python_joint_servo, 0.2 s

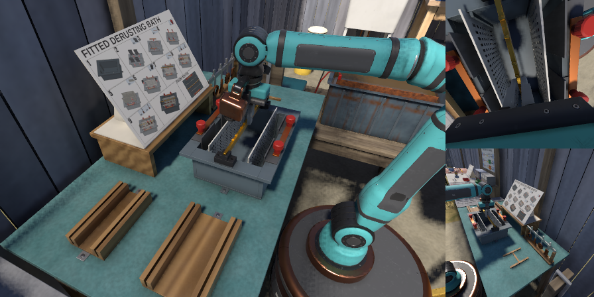R joints -17 -17 107 0 90 -80, 463 122 160, 0 0 -100, -99 -12 0, 8. Base. Camera 165 759 639, 39 -65 -65, -86 -52 0
arm.servo_j([-0.295, -0.296, 1.872, 0.000, 1.566, -1.395])
arm.gripper.move(0.008)
base.move(0.000, 0.000, 0.000)

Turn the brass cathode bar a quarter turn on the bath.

arm.servo_j([-0.295, -0.295, 1.873, 0.000, 1.565, -1.395])
arm.gripper.move(0.022)
